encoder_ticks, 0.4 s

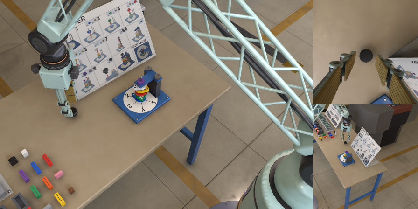R joints -21 50 95 -1 36 160, 801 300 873, -1 -1 -100, 67 -74 0, 56. Torso joints 155. Camera 85 585 1860, 41 -43 -80, -68 -73 5
1804,2613,3131,2040,2456,3869,56,155

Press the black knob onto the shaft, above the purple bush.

1806,2618,3137,2046,2439,3864,56,155
